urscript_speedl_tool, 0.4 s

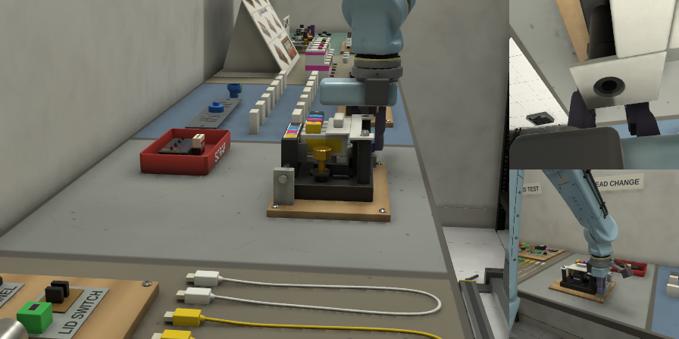R 168 246 1019, 0 100 0, -99 0 14, 20. Base. Camera 1141, 0 27 96, 100 1 0

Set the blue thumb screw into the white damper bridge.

speedl(in_tool([0.000, -0.001, -0.104, 0.00, 0.00, 0.00]), a=5)
rq_move(255)
set_base([0.000, 0.000, 0.000])
